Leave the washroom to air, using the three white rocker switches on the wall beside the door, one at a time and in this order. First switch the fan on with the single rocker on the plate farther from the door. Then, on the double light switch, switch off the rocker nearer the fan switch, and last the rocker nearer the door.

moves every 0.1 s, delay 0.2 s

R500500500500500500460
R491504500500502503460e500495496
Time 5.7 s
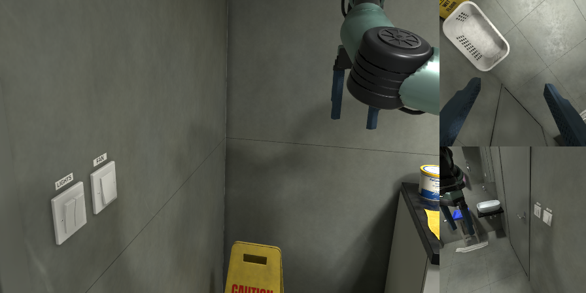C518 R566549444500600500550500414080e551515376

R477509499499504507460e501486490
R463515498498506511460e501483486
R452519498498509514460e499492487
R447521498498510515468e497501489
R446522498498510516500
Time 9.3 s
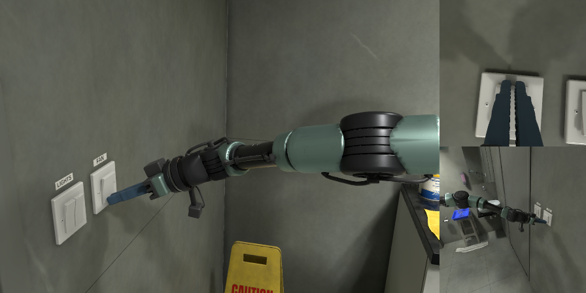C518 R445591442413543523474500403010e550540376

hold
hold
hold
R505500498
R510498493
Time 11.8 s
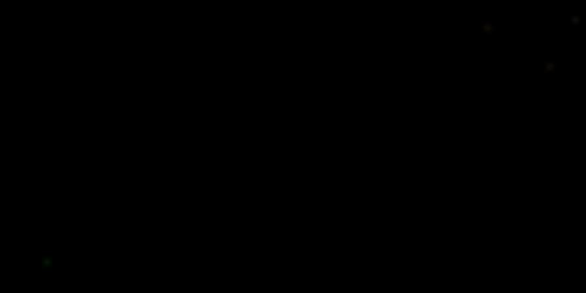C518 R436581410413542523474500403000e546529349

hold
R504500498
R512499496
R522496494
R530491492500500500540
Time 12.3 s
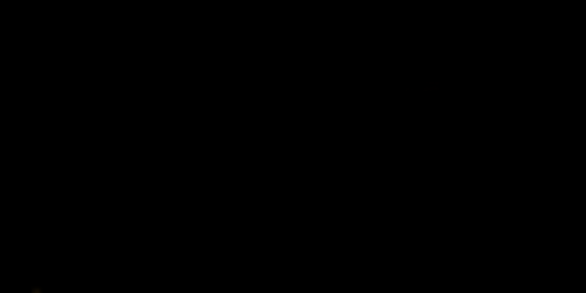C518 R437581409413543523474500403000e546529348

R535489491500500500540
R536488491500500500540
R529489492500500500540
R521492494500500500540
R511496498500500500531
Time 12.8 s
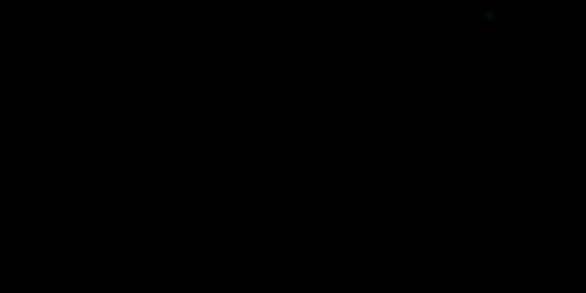C518 R455576405412542523474500403042e549522333

R503499500
hold
hold
hold
hold
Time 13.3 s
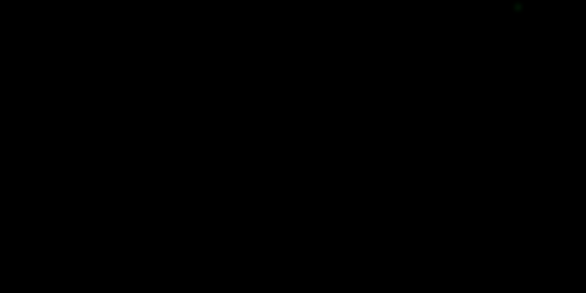C518 R459574404412542523474500403080e551519329

hold
hold
hold
hold
hold
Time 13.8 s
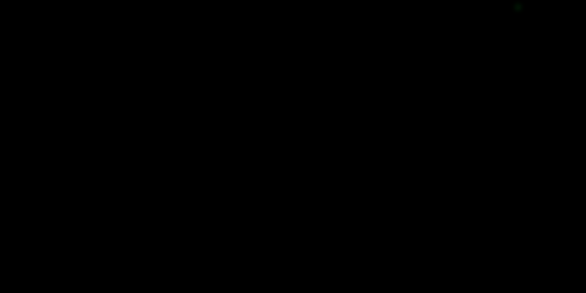C518 R459574404412542523474500403080e551519329

hold
hold
hold
hold
hold
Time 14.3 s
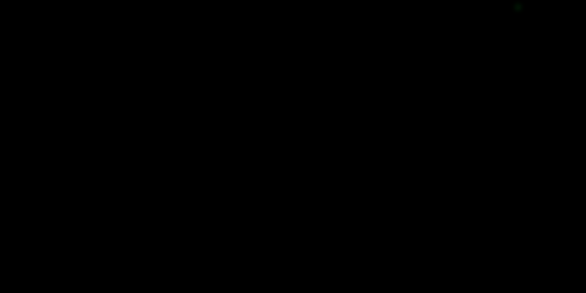C518 R459574404412542523474500403080e551519329

hold
hold
hold
hold
hold
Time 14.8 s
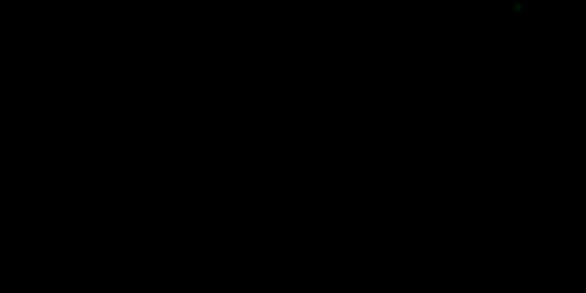C518 R459574404412542523474500403080e551519329

hold
hold
hold
hold
hold
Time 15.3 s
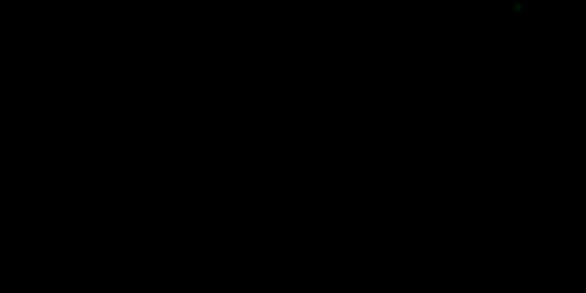C518 R459574404412542523474500403080e551519329

done
